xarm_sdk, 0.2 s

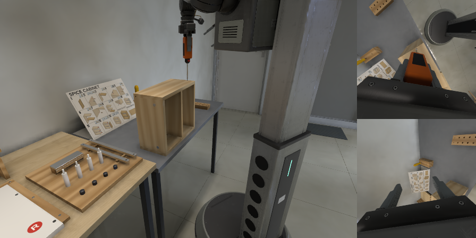R 580 -162 1248, 58 58 -57, -41 -40 -82, 80. L 414 116 1212, 1 1 -100, -97 24 -1, 42. Base. Camera -499 704 1279, 80 -45 -40, -50 -86 -3
right.set_servo_cartesian([579.6, -161.9, 1248.5, -125.0, 0.1, -45.3])
right.set_gripper_position(619)
left.set_servo_cartesian([413.9, 115.7, 1211.8, -179.4, 0.4, -103.8])
left.set_gripper_position(323)
base.move(0.0, 0.0, 0.0)

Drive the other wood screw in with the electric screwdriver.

right.set_servo_cartesian([582.8, -161.5, 1247.5, -125.2, 0.2, -45.4])
left.set_servo_cartesian([414.8, 116.5, 1196.9, -180.1, -0.3, -104.2])
left.set_gripper_position(247)
base.move(-0.3, 0.0, 0.0)
